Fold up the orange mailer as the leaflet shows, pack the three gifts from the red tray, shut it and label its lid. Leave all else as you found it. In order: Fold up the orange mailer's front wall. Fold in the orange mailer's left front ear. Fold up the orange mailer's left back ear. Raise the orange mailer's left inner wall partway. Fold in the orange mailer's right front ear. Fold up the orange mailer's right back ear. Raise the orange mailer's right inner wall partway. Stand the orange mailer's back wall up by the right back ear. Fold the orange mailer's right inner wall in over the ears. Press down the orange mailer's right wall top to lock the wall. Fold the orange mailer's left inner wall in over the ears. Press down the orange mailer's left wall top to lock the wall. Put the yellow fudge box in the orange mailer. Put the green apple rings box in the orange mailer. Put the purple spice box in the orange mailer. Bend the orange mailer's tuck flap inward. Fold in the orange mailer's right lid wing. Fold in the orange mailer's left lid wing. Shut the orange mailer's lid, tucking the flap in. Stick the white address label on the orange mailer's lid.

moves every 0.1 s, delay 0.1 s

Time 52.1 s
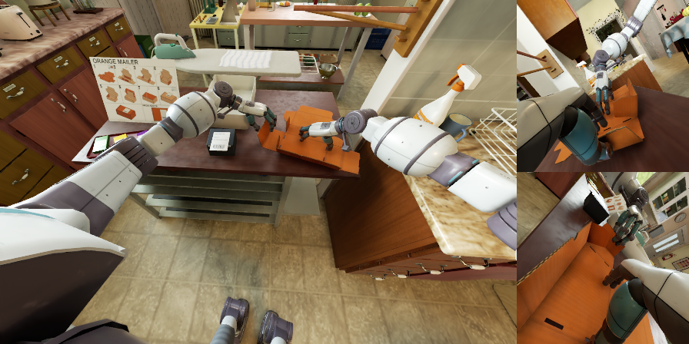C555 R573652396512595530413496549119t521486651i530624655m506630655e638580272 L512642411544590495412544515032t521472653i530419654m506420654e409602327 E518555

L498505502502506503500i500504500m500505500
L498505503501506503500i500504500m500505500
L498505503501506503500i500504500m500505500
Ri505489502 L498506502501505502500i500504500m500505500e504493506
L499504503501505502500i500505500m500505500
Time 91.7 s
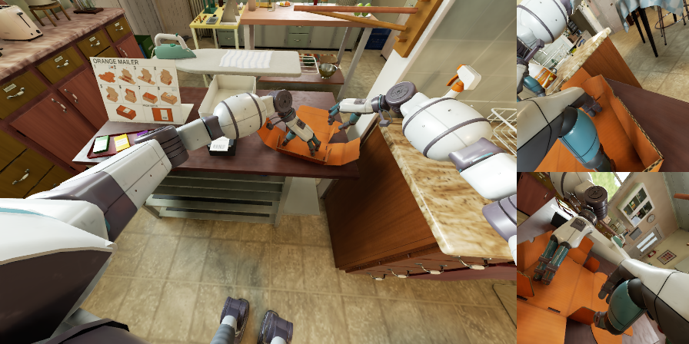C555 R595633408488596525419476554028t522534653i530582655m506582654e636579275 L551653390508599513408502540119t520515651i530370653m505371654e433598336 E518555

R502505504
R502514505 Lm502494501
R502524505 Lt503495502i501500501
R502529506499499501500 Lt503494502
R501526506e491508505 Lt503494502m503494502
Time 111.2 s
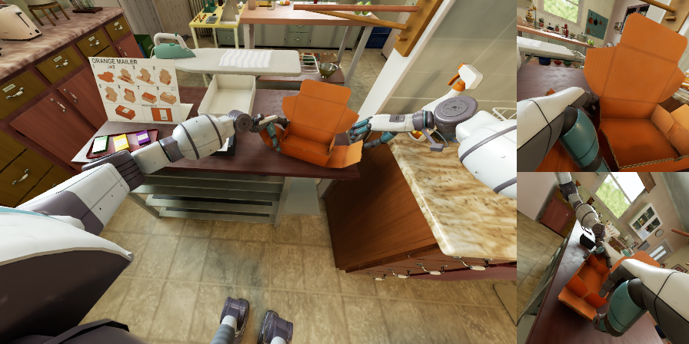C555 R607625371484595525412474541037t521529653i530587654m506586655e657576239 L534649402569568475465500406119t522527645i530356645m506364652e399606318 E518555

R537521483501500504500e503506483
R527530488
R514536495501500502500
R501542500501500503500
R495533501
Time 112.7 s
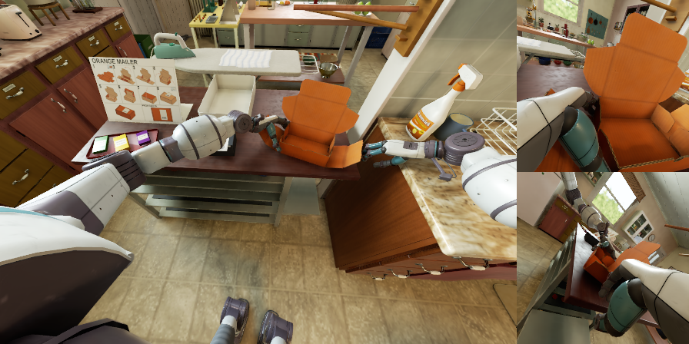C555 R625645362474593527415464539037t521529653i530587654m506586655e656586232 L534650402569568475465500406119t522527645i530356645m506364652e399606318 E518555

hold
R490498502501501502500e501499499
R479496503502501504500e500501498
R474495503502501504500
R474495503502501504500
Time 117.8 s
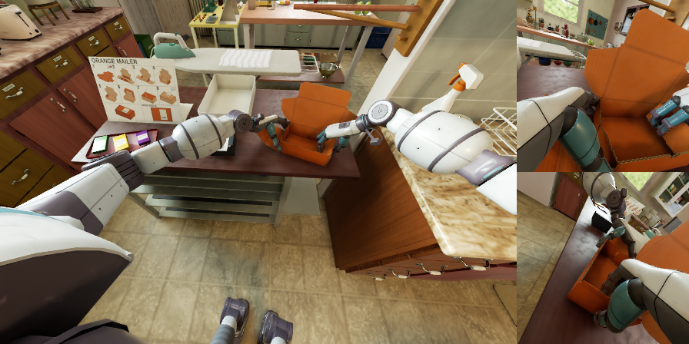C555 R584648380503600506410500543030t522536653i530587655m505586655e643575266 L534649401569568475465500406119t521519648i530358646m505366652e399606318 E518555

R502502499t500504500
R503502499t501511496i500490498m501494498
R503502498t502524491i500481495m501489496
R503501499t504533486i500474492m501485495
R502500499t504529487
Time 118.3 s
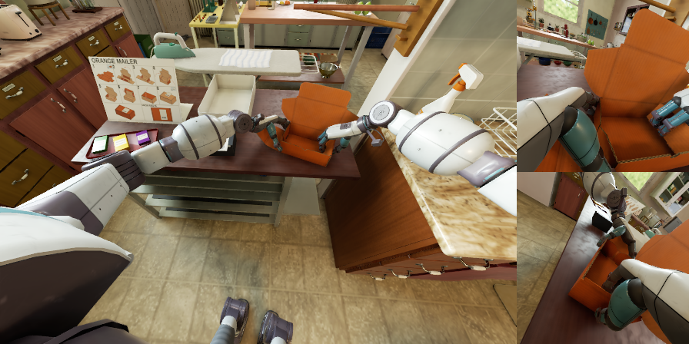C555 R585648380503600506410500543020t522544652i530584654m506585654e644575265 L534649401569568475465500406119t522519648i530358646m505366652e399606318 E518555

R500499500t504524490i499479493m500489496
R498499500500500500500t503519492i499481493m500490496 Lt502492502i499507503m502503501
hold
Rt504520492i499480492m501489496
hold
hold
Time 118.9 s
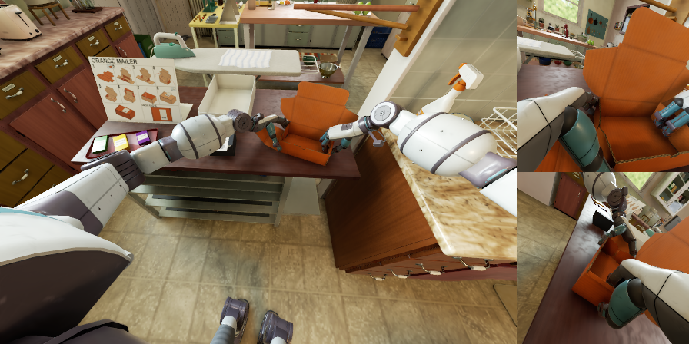C555 R587649379503600506410500544003t522554649i530577653m506578653e644575264 L534649402569568475465500406119t520518648i529357646m506365652e399606318 E518555

hold
Lt501496501i499504501m501502500
L501500499t499500500i500501500m500501500
Lt500501500i500499500m500499500
Ri500479492m500488495 L501500499500500500500t500501500i500499500m500499500
Lt501501499i500500499m501499499
Lt499501499i500500499m501499499
Lt500504497i500496496m501494496
Lt504510496i500492493m501486490
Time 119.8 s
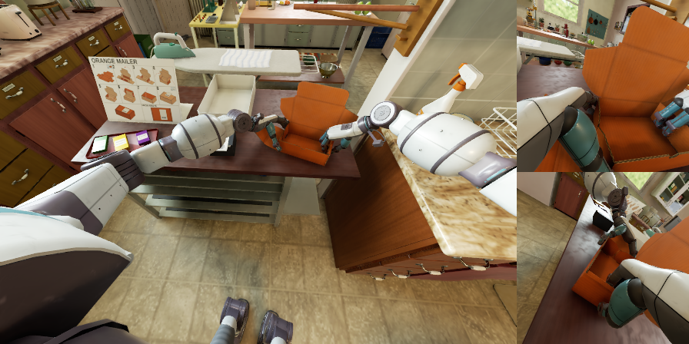C555 R586649379503600506410500543003t522554649i530577654m506578653e644575264 L534649402569568475465500406119t520520647i530355644m505364651e399606318 E518555

Lt502509496i500493493m501488490
Lt499506497i500498498m500493494
Rt504519492 Lt499503498i500502502m500499500
hold
Lt501501499i500502502
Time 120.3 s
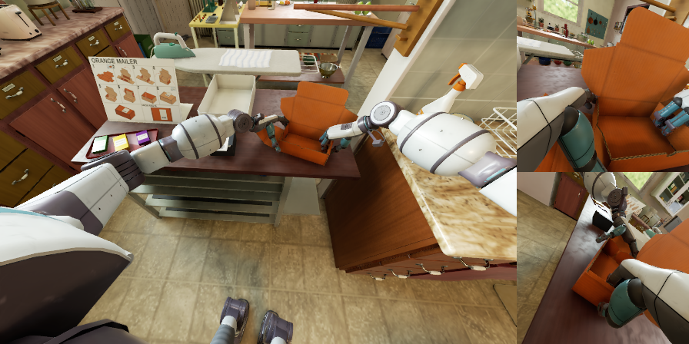C555 R586648379503600506410500543003t522554649i530577654m506578653e644575265 L534649401569568475465500406119t521531642i530348638m506350641e399606318 E518555

Li500502502m500501501
Li500502502
L499500500
Rt504518493i499478491m500488494
R500500500
Rt504519493i499477491m500487494 L499500501
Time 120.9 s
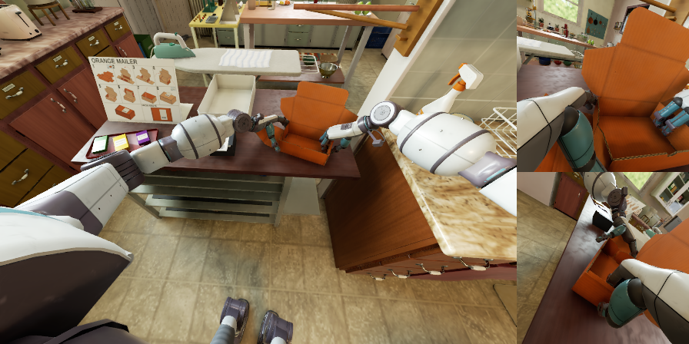C555 R586648379503600506410500543003t522554649i530577654m506578653e644575265 L534649401569568475465500406119t522532641i529351641m506351643e399606318 E518555

L498499502
L493497504500501500500
L487494507
L479491512500502500500
L472488517500503500500
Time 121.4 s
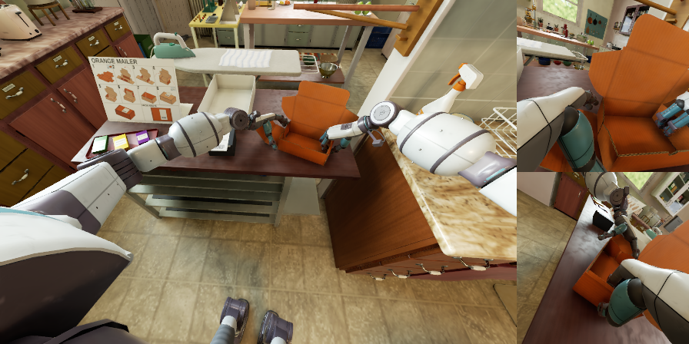C555 R586649379503600506410500543003t522554650i529577654m505577653e644575265 L530647404568568474464500407119t522532641i529352642m506351643e397605318 E518555

L475489515
L488494507
hold
hold
hold
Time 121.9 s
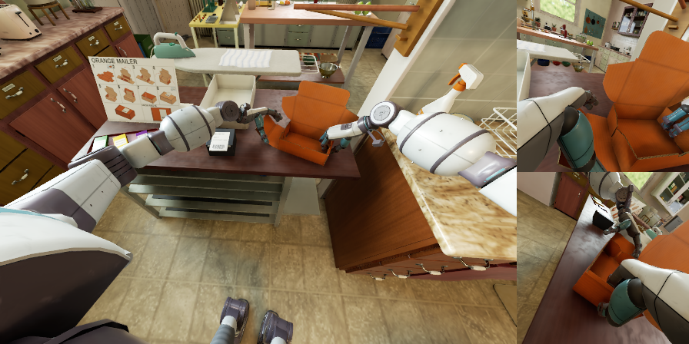C555 R586649379503600506410500543003t522554650i529577654m505577653e644575265 L522644408568568472462500408119t522532641i529352642m506351643e394602318 E518555

R500501500t503513495i501481492m501489495 L495489496502507503500t500496502i500505504m500504503
Rt502508498i501484494m501491496 L491479492504514506500t500493504i500509506m500508505
R500501500t502505499i500486495m501492496 L489473491504517507500t500490506i500511507m500510507
Rt501504499i499487495m501493497 L490475490504518506500t500491506i500511507m500511507
Rt501504499i500489496m501494497 L490475490504518506500i500511506m500511506e500482511
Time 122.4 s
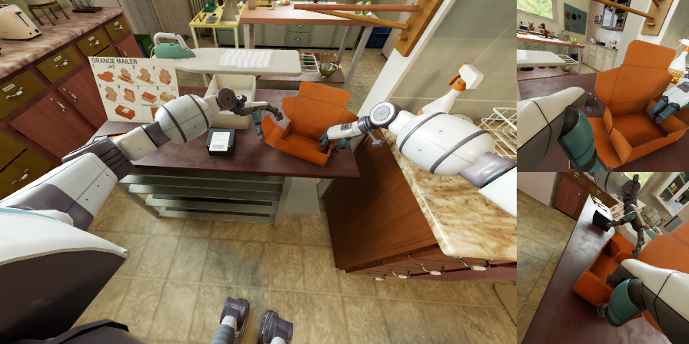C555 R586649379503600506410500543004t522552651i530576654m505576653e644576265 L518635405556575464445501417119t522524646i529361649m506360649e393598321 E518555

Rt501504499i500491497m500495498 L491476490504518507500t500496502i500511505m500511504
Rt501505499i500491497m500495498 L494478490506517507500t500495502i500511503m500511502
L499483490507517506500t500493503i500511501m500510501
L506488490508516505500t500492504i501510500m500510500
L511492491509515505500t500491503i501508500m500510500
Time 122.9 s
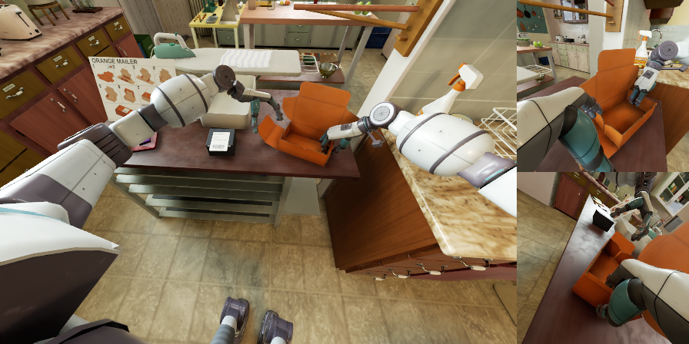C555 R586649379503600506410500543005t522550651i530576653m506576653e644576265 L514625400536584458423501436118t521516650i529379655m506377654e395590326 E518555

L514494490510515505500t500491502i500509500m500510500
Ri500492497 L515495490510515505500t500490501i500510500m500511500
L515495491510515505500t500490500i500504500m500505500
L515496491510515505500i500504500m500505500
Rt500505499 L515496490510514504500t500495499
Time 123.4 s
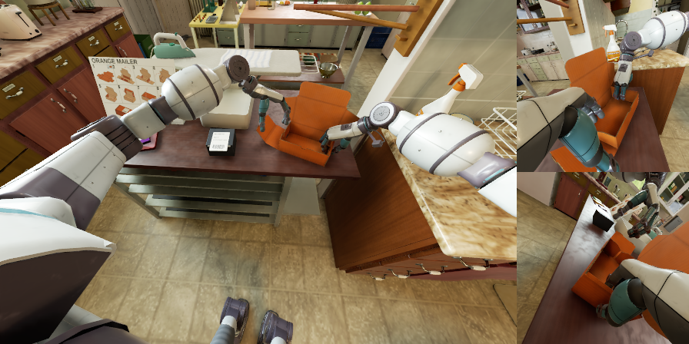C555 R586649379503600506410500543005t522550652i530575653m506575653e644576265 L521622394515594469407503463086t522499654i530392655m506392654e402587331 E518555

L515497490511514504500t500494500e511492508
L515496489511515504500t500496500
L516498488510515504500t500497500
L518501486510514503500t500497500
L520503483511515502500t500497500
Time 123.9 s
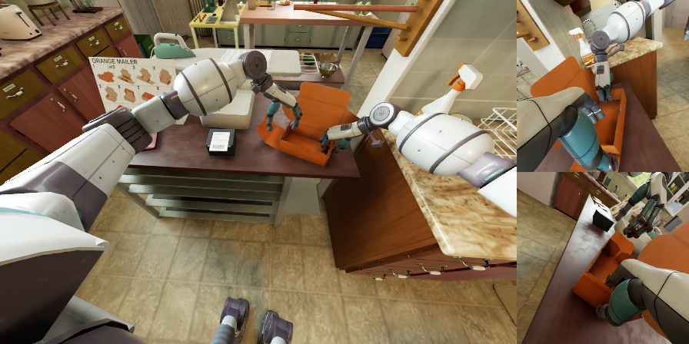C555 R586649380503600506410500543005t522550652i530575653m506575653e644576265 L529621389502599486400500491078t522493654i530395655m506395654e409584336 E518555

L520505482511515501500t500501500
L521507481510515500500t500497500i500503500m500502500
L522508480510515500500t500500499i500501500m499500500
L522507481510515500500
L521507481510515500500t500499500i500499500m500499500e512501504
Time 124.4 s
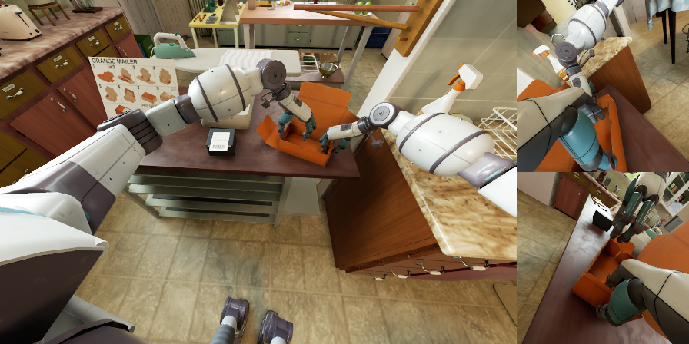C555 R586649379503600506410500543005t522550652i530575653m506575653e644576265 L540625380499600507402498519074t522490653i530396655m506395654e415586337 E518555

L520507482510514500500i500499500
L512504489506509500500
hold
hold
L500500500
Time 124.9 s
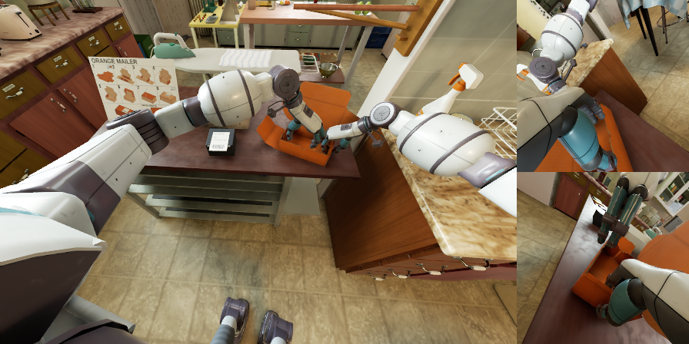C555 R586649379503600506410500543005t522549652i530575653m506575653e644576265 L547627374501598518406494535074t522489653i530395655m506395654e420586338 E518555

L500500500500500500500i500499500
Lt519492501i501487499m500495501
Lt553463493i503462491m500477501
Rt501507498i499493498m500497499 Lt566434473i505448479m500447494
Lt544415451i506451473m500437482
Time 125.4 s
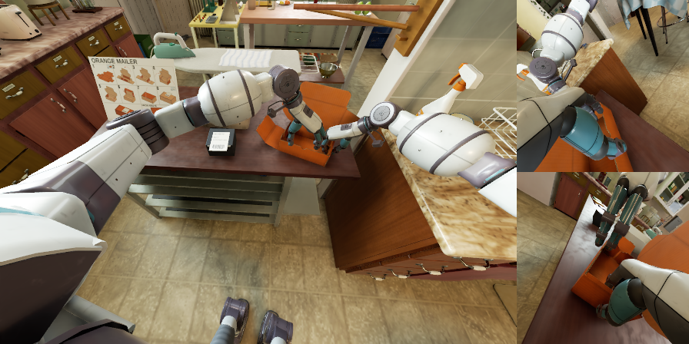C555 R586649379503600506410500543005t522549652i530575653m506575653e644576265 L547627374501598518406494535075t562468652i532368650m506378656e420586338 E518555

Lt501419445i505467476m500452477
R500500500 Lt482448463
Lt489480485i501494493m501487488
Lt496496498i499508506m501497497
Lt501502501i497535517m500521512
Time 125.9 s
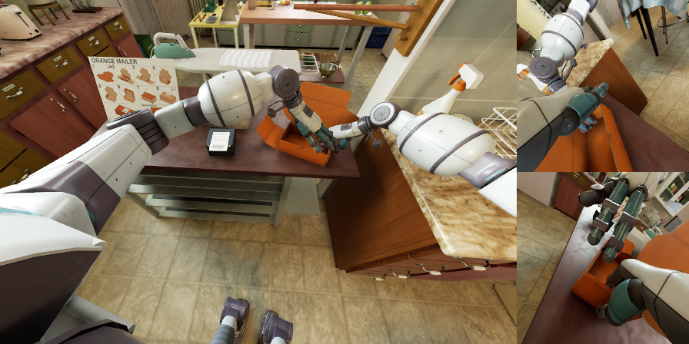C555 R586649379503600506410500543005t522550652i529575653m505575653e644576265 L547627374501598518406494535034t580376592i538325622m506317632e420586338 E518555

Lt502504504i496557513m500554517
Lt502505504i497552500m500567505
Lt503504503i499536491m501548495
Lm500522493
Lt501502502i500508497m500508496
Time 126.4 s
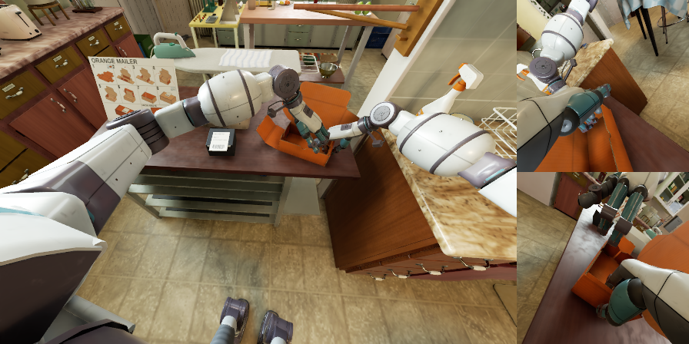C555 R586649379503600506410500543005t522550652i529575653m505575653e644576265 L547627374501598518406494535000t583381597i533395631m507389641e420586338 E518555

Lt500501501m500504497
L503501499
L520507496500501500500
L536514492500502500500
L537519492
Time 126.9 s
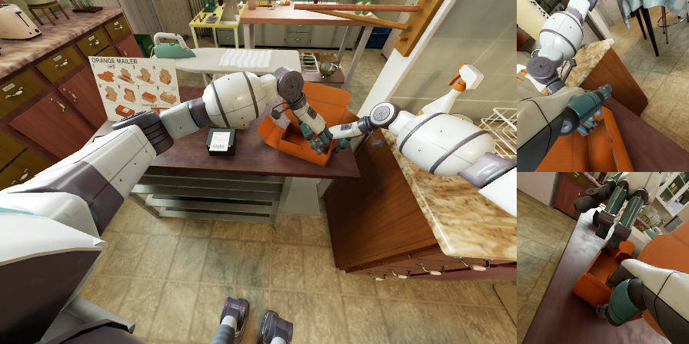C555 R586649379503600506410500543005t522550652i529575653m505575653e644576265 L553629373501598518407495536000t583382598i533400630m507394637e423587339 E518555

L527520495501501500500
L513517498
L504514500
L500512500500500499500
L500511499
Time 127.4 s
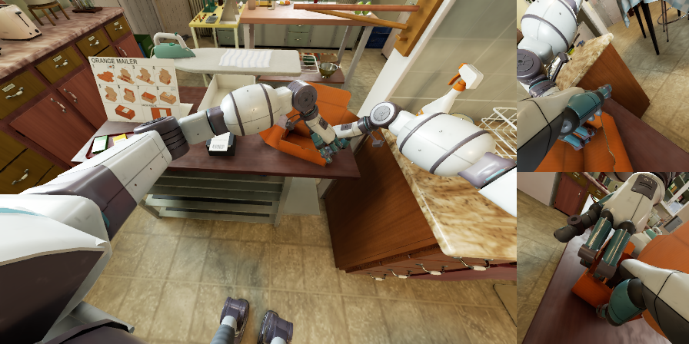C555 R586649379503600506410500543005t522550652i529575653m505575653e644576265 L562638372501598518407494537000t583382598i533400630m507394637e434592339 E518555

L500509500
L500511500
L500514500e501501499
L499517500m500499502
Lm500499503
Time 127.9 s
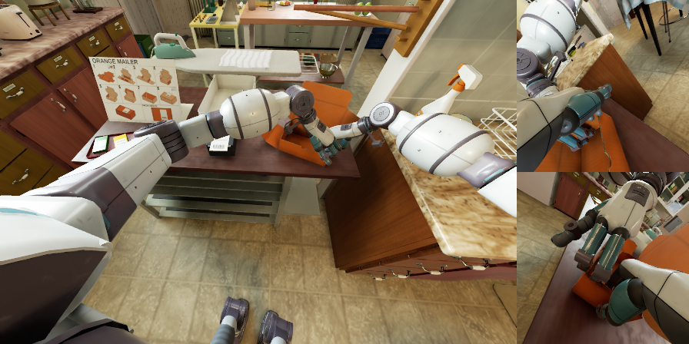C555 R587649380503600506410500544005t522550652i529575653m505575653e644576265 L563641372505598518407498537000t583382598i533400630m507396635e433594338 E518555

hold
Lm501499504
Lm501499505
L499514501
L499515501m501499505
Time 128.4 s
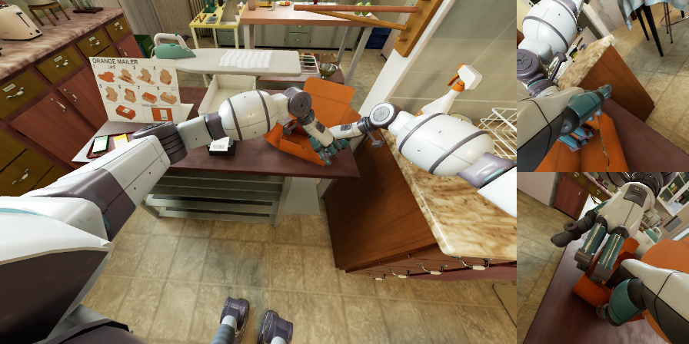C555 R587649380503600506410500544005t521550652i529575653m505575653e644576265 L563641372507598518407500537000t583382598i533400630m506395636e432595337 E518555

Rt501506498 L499517502
L498519502m502500504
Ri500494498 L498521502m502500504
L499521501
L499521501i500499501m502499505
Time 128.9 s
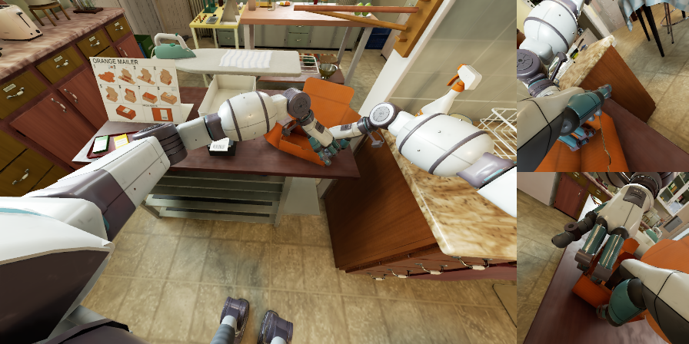C555 R587649380503600506410500544006t521549652i529575653m505575653e644576266 L563641372509598518407502537000t583382598i533400629m507396637e432596337 E518555

hold
hold
L499511501i499499502m501499504
L498501501
L496491501
L492481501i500500499
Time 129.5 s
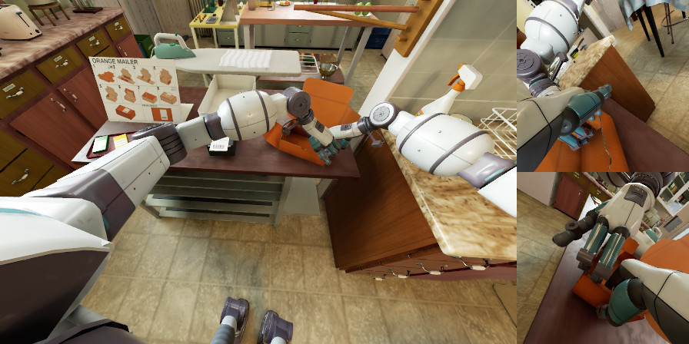C555 R586649379503600506410500544005t521549652i529575653m505575653e644576265 L562640372507598517407500537000t583382598i533399631m507395640e432595337 E518555

L484472502500499504500m500500498
L476470503499498501500m499500497
L468475505497496499500m499500497e470487499
L462480507496493498500
L459483509494490496500i501501500
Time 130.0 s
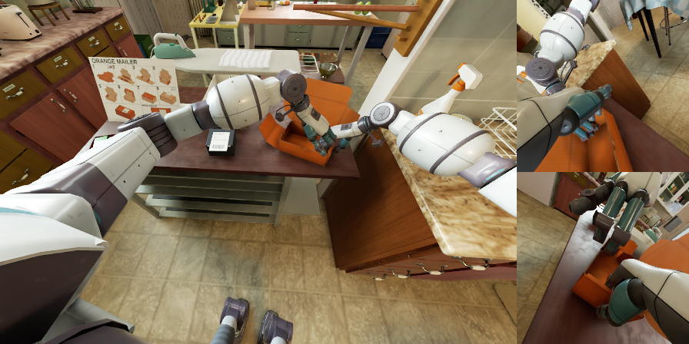C555 R586649380503600506410500543005t521549652i529575653m505575653e644576265 L552628373503599516406497534000t583382598i533399630m507395638e423588338 E518555

L460488508493489495500
L475494505495492497500
L491499502
hold
L502501500
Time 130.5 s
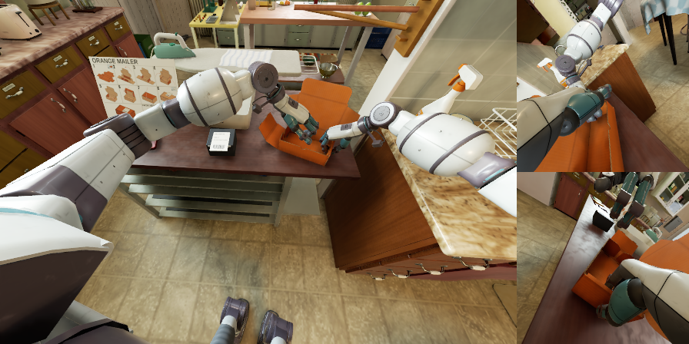C555 R586649380503600506410500543005t521549652i529575653m505575653e644576265 L537622376507599509402505520000t583382598i533400630m507395638e408587334 E518555

hold
hold
Lt503503502i499499503
Lt513522515i499493514m500497504
Lt510558538i498481522m500489510
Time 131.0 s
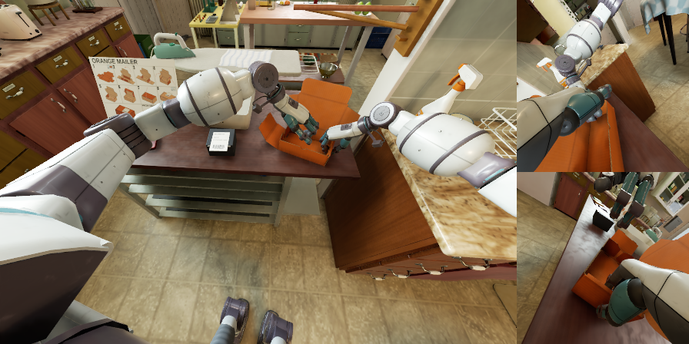C555 R586649380503600506410500543005t521549652i529575653m505575653e644576265 L537622376507599509402505520000t584383599i533399631m507395638e408587334 E518555

Lt478591550i497476518m499481514
Lt427606537i498479507m499482511
Li499493501m499491505
Lt461531501i500499500m500495502
Rt502506498m500498499 Lt488513496
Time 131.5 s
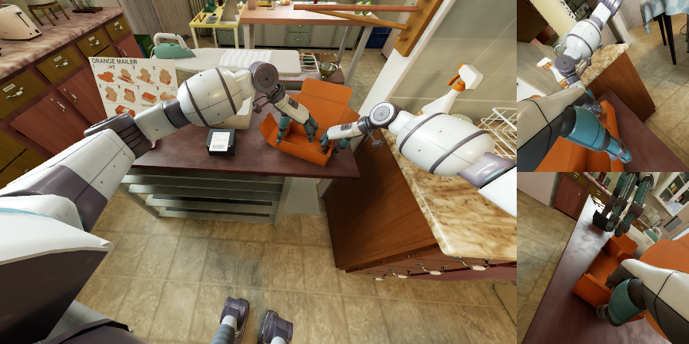C555 R586649380503600506410500543005t521549652i529575653m505575653e644576265 L537622376507599509402505520110t536501656i530369653m506372654e408587334 E518555

Lt495506498
hold
hold
Lt499500500
Rt502508498i500493498
R503500502500498500500t503519493i500486495m501494498
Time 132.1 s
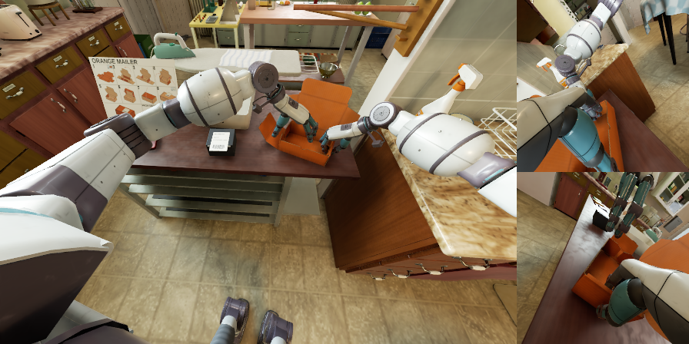C555 R586649380503600506410500543005t521549652i529575653m505575653e644576265 L537622376507599509402505520119t522514652i530370653m506370655e408587334 E518555

R506500504500495500500t505530486i500478491m501489496
R508500505500493500500t505530486
R508501504499493500500i499478491
R508501505499493500500
R507500505500494500500
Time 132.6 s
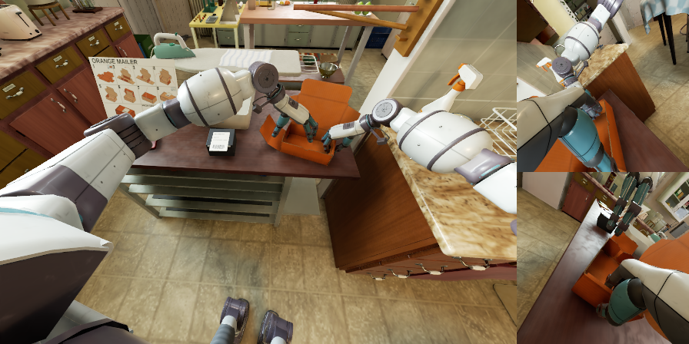C555 R589649381502600506406500535003t522551652i530574653m506574653e642576267 L537622376507599509402505520119t522514652i530370653m506370655e408587334 E518555

R504500503500496499500
R502500501
hold
R500500500500500500500
Rt504526488i500481492m500491496 L499500501t500499500i499505501m500501500
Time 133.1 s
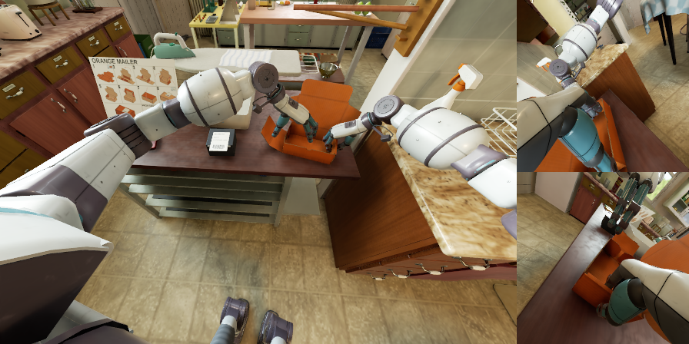C555 R591649383503600507404501529003t522551652i529574653m506574653e640577270 L537622376507599509402505520119t522514652i530370653m506370655e408587334 E518555

Rt501511496i500492497m500496498 L488501513500501498500t499496501i499508501m500504500
Rt500499500i499500500m501500500 L474502529500503496500t499493501i500510501m500508500
R500499500i500501500m500501500 L466502538500503494500t500491501i500510500m500510500
Rm500501500 L465502539500503494500t500490500i500510500m500511500e486498495
R500499500t500500499i500501500m500501500 L466502538500503495500t500490500i500510500m500510500e490497497
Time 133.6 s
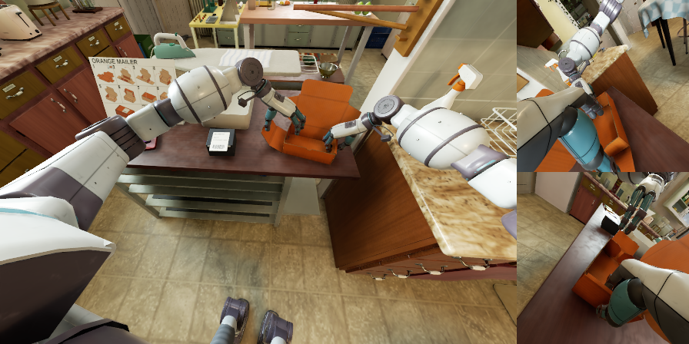C555 R591649383502600507404500529007t522548652i529576654m506576654e640577269 L526622388514599509404512524102t522504653i530384655m506380655e404587332 E518555

Rt500498500i500502500m500502500 L466501538500502495500t500490500i500510500m500510500e494498498
R499499500t500492500i500507500m500507500 L465502536500502495500t500489500i500510500m500510500e495500498
R498500500t500483500i500512500m500510500 L463504534500502495500t500489500i500511500m500511500e496501498
R497500501500501499500t500483501i500513501m500512501 L461508529499502495500t500489500i500511500m500511500e494502496
R497498502t500485501i500512501m500511501 L459509524499501494500t500490500i500511500m500511500e492502494
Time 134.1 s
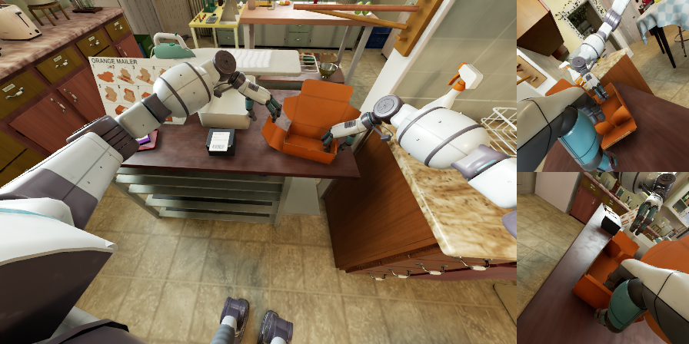C555 R591649383503600507404501529029t521536652i530586654m506585654e640576269 L507623407525597507407522528069t521488653i530401655m506397655e400587330 E518555

R496499501500501499500t500488501i500511501m500511501 L459515519498500494500t500490500i500506500m500511500e491505492
R496499501t500491500i500508500m500508500 L460519515498500495500t500491500i500505500m500511500
R496500500500501499500t500494500i500503500m500504500 L469527511499500496500t500491500i500504500m500505500
R496498501501502499500m500500499 L481533507499499497500t500497500m500504500
R496499501i500498500m500499500 L495538502499500497500t500497500
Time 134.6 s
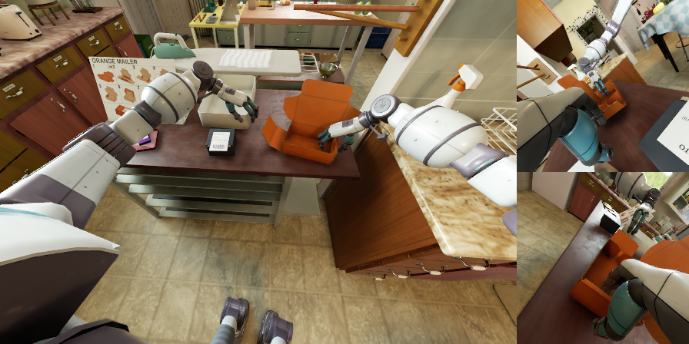C555 R589648383505600507405503531057t521521653i530599655m506597655e640576270 L488634416535594504410533528041t521473653i530412655m506411655e397590327 E518555

R497500501i500498500e501496501 L505540499499500497500t500497499i500504499m500503499
R497499501500501499500i500498499e500495502 L508528498t500500499i500501500m499500500
R497499501i500498500e500497501 L505511498t500499500i500499500
R495498500501501499500 L503498499
R495500500 L502499498i500499500
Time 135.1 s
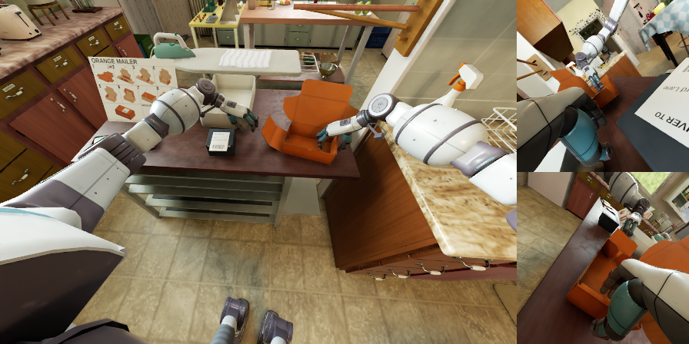C555 R587648384506600507406504533056t521520653i530596655m506597655e640574270 L489647415538592503411536528038t521471653i530413654m505413655e401597325 E518555

R497499501500501499500 L503498499
R497500502 L503499500
R497500501500501499500 L503500499
R497500501 L503499499
R498501500501501500500 L503498499
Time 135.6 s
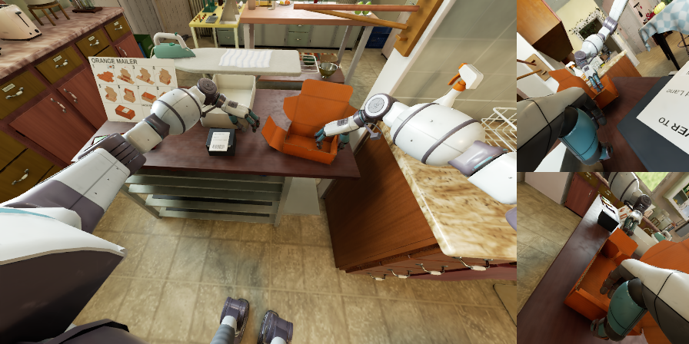C555 R585647384508599507407505535056t521520653i530596655m506597655e640574271 L491647414538592503411536528038t522471653i530413654m505413655e401597325 E518555

R499503500 L503498499
R500506500501500499500 L503499499
R499509500501500498500 L503499499
R499511499500500498500 L503499499
R499511500501500498500 L502499499e499497501
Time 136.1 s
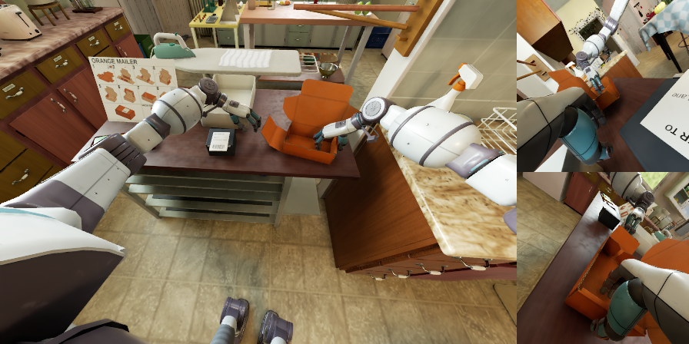C555 R584650384510599509407506536056t521520653i530596655m506597655e639575271 L492646414538592503411536528038t522471653i530413654m505413655e401598325 E518555

R500513499501499498500 L502499500
R501517499500499497500i500502500 L503500500
R501519499
Rt500502500i501504501
R503518499 L501501503
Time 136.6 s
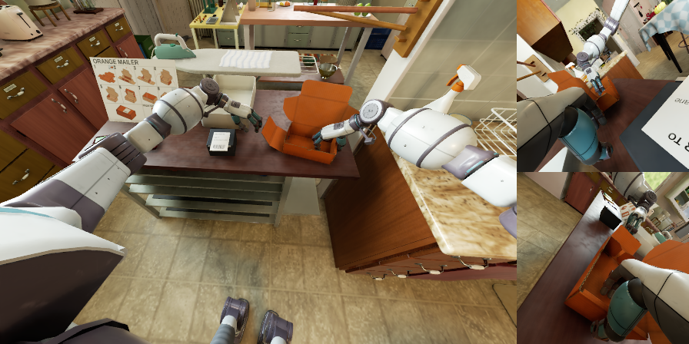C555 R584651386510599511407506535057t521517653i529593653m506597655e639576272 L494646414538592503411536528038t522471653i530413654m505413655e402597326 E518555

Rt501504500i502505502
Ri502506502
Rt501504500
Rt501505500i502507502
L502501505
Ri502508502
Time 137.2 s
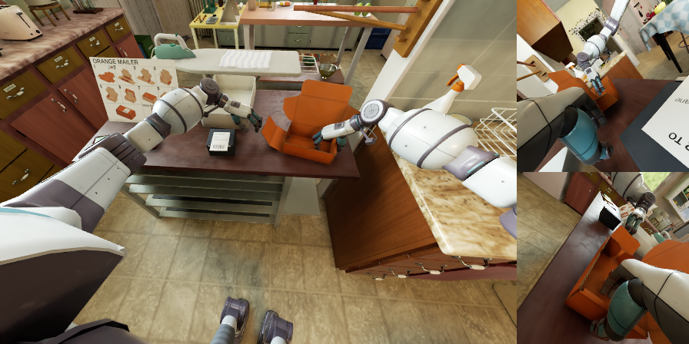C555 R584651386510599511407505536056t521519653i529594654m506597655e640576272 L494646414538592503411536528038t522471653i530413654m505413655e402597326 E518555

Ri502508502
hold
Rt500504500i502508502
Ri502509502 L502501502
L511500499499500498500
L520498495499499497500
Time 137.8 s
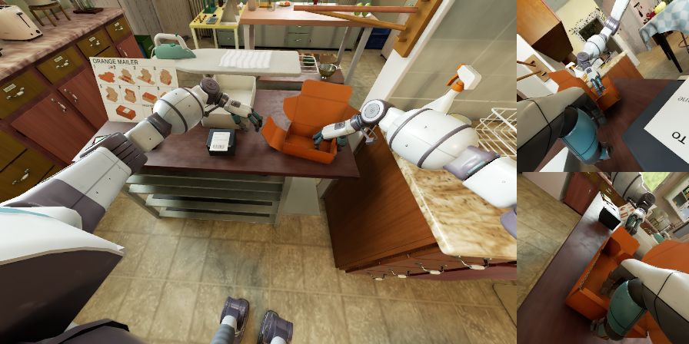C555 R584651386509599511407505536055t521519653i530594655m506597655e640576271 L494645415538592503411536528038t522471653i530413654m505413655e402597327 E518555

Rt500504500i502510501 L525498493499499497500
L525496494498499496500
Ri503511501 L525496494498500495500e506505500
L524494494498500495500
L524492494498500495500m501500500
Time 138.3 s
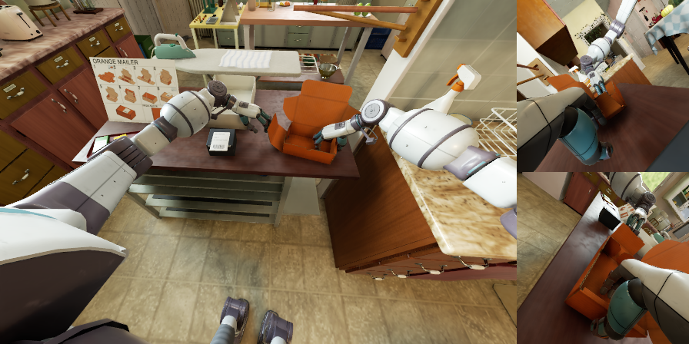C555 R584651386509599511407505536055t522520654i530595655m506597655e640576271 L506643410544590501413543526038t522471653i530413654m505413655e405601326 E518555

L523492495499500495500
L524491495499500497500
Ri502511501 L524491494499500498500
Ri502512501 L525492494500500500500
L525494494e506496505
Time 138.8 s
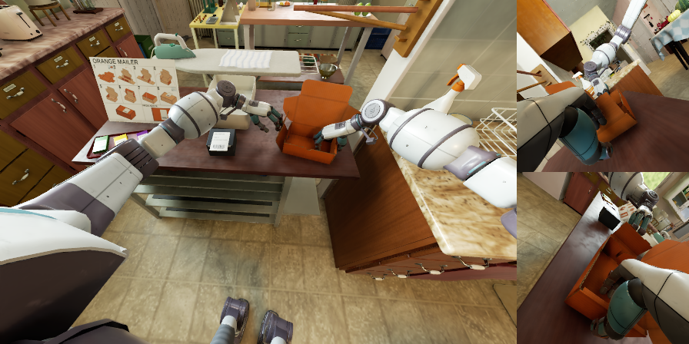C555 R585651386509599511407505536055t522520654i530595655m506597655e640576271 L519637406550586499416549525037t522471653i530413654m506413655e409603326 E518555

Rt500503499 L526495494501500503500e507494507
L526497494501500505500e508494507
L526502494502500507500
L525504496503500509500i501498501
Rt499502500i502512501 L521509498503500510500
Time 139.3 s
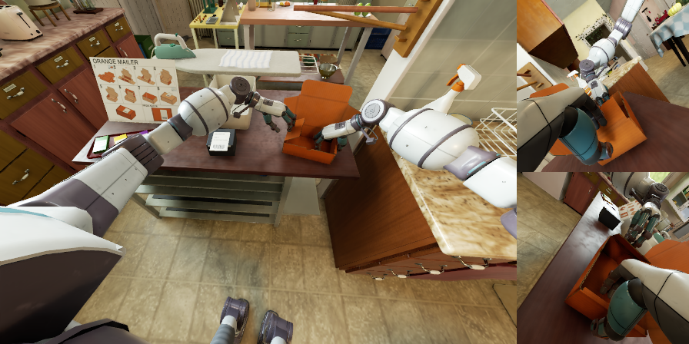C555 R585651386509599511407505536055t522520653i530595654m506597655e640576271 L532634402544590502413542526036t522471653i529415654m506413655e413600330 E518555

Ri501513501 L517511501503500510500i501497501
L510509503
L503505503500500502500i500499500
L499504503
hold
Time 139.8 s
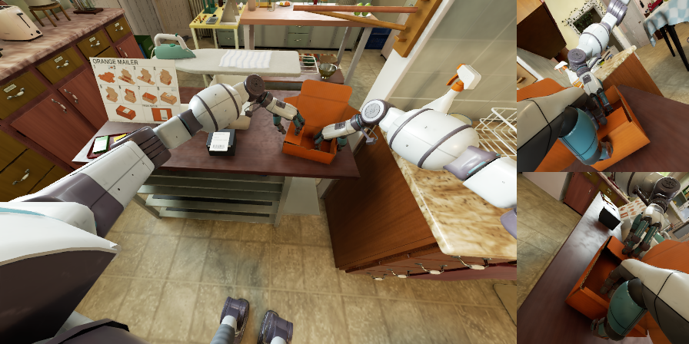C555 R584651386509599511407505536055t521521653i530596654m506597655e639576271 L539637401532595505408529527038t522471653i530412655m506413655e418597333 E518555

Ri502513501 L501503503500500501500i500501500
L503508502502500506500i499502500
Rt500501500 L504513502503500511500
L504515504503500513500i500502499
Ri503514501 L504516506502500513500m499500500
